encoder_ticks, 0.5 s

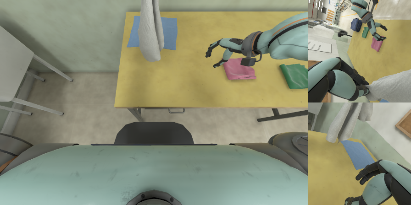R joints 50 97 -44 134 88 -49 53, 424 -238 983, 1 16 -99, 90 43 8, 40, tips 13 13 104, 18 65 105, 4 66 105. L joints 148 45 -128 86 -19 42 96, 547 3 1187, 42 -2 -91, 2 100 -1, 0, tips 12 -31 105, 18 -40 105, 3 -37 104. Torso joints 229. Base. Head 0 63. Camera 125 -2 1324, 32 0 -95, 0 -100 0
2614,3148,1553,3577,3050,1495,2646,40,13,13,104,18,65,105,4,66,105,3736,2564,590,3024,1828,2521,3141,0,12,-31,105,18,-40,105,3,-37,104,229,0,0,2048,2047,2765

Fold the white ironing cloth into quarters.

2539,3146,1570,3564,2973,1669,2717,41,13,12,104,18,66,105,4,66,105,3751,2574,603,3016,1800,2552,3160,0,17,-65,85,14,-16,91,5,-29,99,228,0,0,2048,2047,2764
